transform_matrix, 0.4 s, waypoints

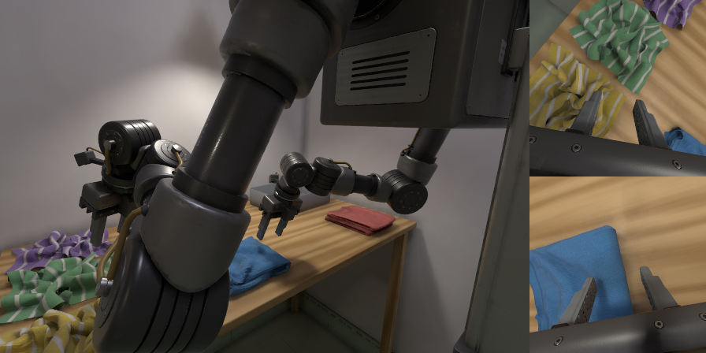R 405 36 78, 35 10 -93, 0 -99 -10, 59. L 441 423 165, 38 18 -91, 43 -90 0, 44. Base. Camera -130 484 391, 77 -61 -21, -62 -79 2
right matrix: 0.938 0.005 0.346 0.405 -0.031 -0.995 0.098 0.036 0.344 -0.103 -0.933 0.078; gripper: 0.059
left matrix: 0.821 0.425 0.380 0.441 0.385 -0.905 0.181 0.423 0.420 -0.002 -0.907 0.165; gripper: 0.044
base: 0.000 0.000 0.000

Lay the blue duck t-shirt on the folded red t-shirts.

right matrix: 0.984 0.001 0.178 0.410 -0.017 -0.995 0.102 0.039 0.177 -0.103 -0.979 0.025
left matrix: 0.822 0.425 0.380 0.441 0.385 -0.905 0.180 0.423 0.420 -0.002 -0.907 0.165
